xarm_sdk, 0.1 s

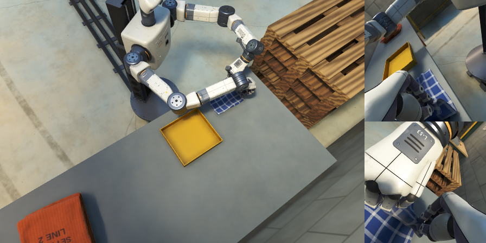R 663 -42 905, -1 -1 -100, 52 86 -1, 0, tips 15 38 125, 22 52 126, 4 51 125, -12 47 122, -27 49 109. L 563 19 906, -1 1 -100, 51 86 1, 0, tips 15 -33 124, 22 -46 124, 4 -47 125, -12 -47 122, -27 -49 110. Base. Camera 613 -823 2006, -15 37 -91, 91 42 2
right.set_servo_cartesian([662.7, -42.4, 905.2, -179.2, 0.1, 149.0])
right.set_gripper_position(0)
right.move_thumb(15.1, 38.1, 125.4)
right.move_index(21.6, 51.7, 126.0)
right.move_middle(3.6, 51.2, 125.5)
right.move_ring(-12.2, 47.5, 121.9)
right.move_little(-27.3, 48.6, 108.9)
left.set_servo_cartesian([563.3, 19.3, 905.6, 179.7, -0.5, 149.3])
left.set_gripper_position(0)
left.move_thumb(15.0, -32.9, 124.1)
left.move_index(21.8, -45.6, 124.0)
left.move_middle(4.2, -47.4, 125.5)
left.move_ring(-12.4, -47.0, 121.9)
left.move_little(-27.2, -49.0, 109.7)
base.move(0.0, 0.0, 0.0)

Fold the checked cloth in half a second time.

right.set_servo_cartesian([656.7, -51.8, 905.2, -179.2, 0.0, 149.0])
right.set_gripper_position(1)
right.move_thumb(17.0, 59.7, 117.2)
right.move_index(20.0, 39.1, 121.9)
right.move_middle(4.3, 45.4, 123.0)
right.move_ring(-12.2, 47.4, 121.9)
right.move_little(-27.3, 48.5, 108.9)
left.set_servo_cartesian([557.3, 8.8, 905.6, 179.5, 0.0, 149.3])
left.move_thumb(17.0, -51.9, 118.1)
left.move_index(20.3, -37.5, 120.7)
left.move_middle(4.6, -42.3, 122.8)
left.move_little(-27.2, -48.9, 109.7)
